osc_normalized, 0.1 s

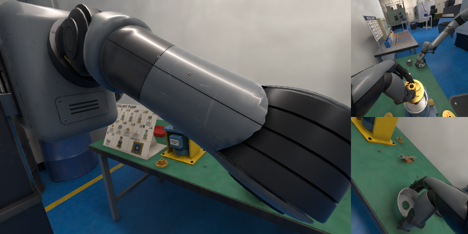R 469 -393 24, 0 0 -100, 93 37 0, 82, tips 17 0 123, 28 99 125, 6 98 125, -14 43 56. L 578 13 337, -40 -9 -91, -22 98 0, 5, tips 15 -30 123, 25 -59 125, 6 -44 63, -13 -42 56. Base. Camera -95 -498 456, 74 61 -27, 62 -78 -8

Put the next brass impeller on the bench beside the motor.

[0.000, 0.000, 0.000, 0.000, 0.000, 0.000, -0.81, 0.000, -0.025, 0.000, 0.001, 0.013, 0.002, 0.000, 0.016, 0.000, 0.000, -0.003, 0.006, -0.076, -0.033, 0.046, 0.001, -0.001, 0.121, 1.00, 0.000, 0.000, 0.000, 0.000, 0.000, 0.000, 0.000, 0.000, 0.000, 0.000, 0.000, 0.000, 0.000, 0.000, 0.000]
